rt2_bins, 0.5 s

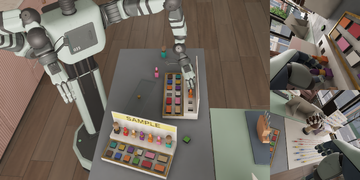R 462 -187 449, 0 0 -100, 100 0 0, 81, tips 13 -10 103, 18 89 104, 3 90 105, -11 90 102. L 442 404 80, 24 15 -96, -90 39 -16, 13, tips 12 -26 104, 20 -51 105, 5 -51 105, -8 -36 46. Base. Camera 1184 -269 1120, -62 30 -72, 52 85 -10

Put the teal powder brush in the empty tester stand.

0 128 128 128 128 128 128 0 128 128 128 128 128 128 128 128 128 128 128 128 128 128 128 128 128 128 191 128 132 128 128 125 128 128 125 128 128 129 131 128 128 128
